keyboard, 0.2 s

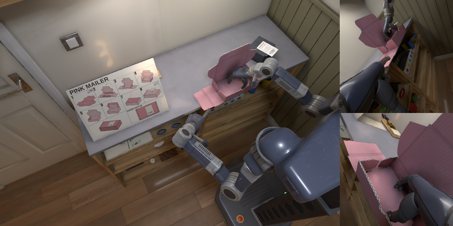R 325 1104 767, 0 100 1, -84 -1 55, 64, tips 15 7 124, 24 86 126, 6 86 125, -10 40 66, -22 39 59. L 105 1143 534, 12 96 24, -48 27 -84, 96, tips 20 31 114, 27 -144 97, 5 -40 64, -10 -37 59, -21 -38 54. Base. Camera 1961, -4 88 47, 100 4 0

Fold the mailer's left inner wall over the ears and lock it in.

L> a5 f30 s4 i3 l2 x1
